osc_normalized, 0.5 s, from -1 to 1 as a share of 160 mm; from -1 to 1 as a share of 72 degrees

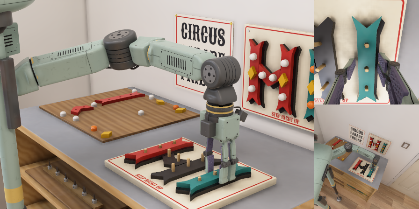R 287 -624 48, 0 0 -100, -46 -89 0, 48. Base. Camera -750 -963 556, 86 42 -30, 43 -90 -1

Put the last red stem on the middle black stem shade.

[0.028, 0.032, 0.190, 0.000, 0.000, 0.000, 0.19, 0.000, 0.000, 0.000]
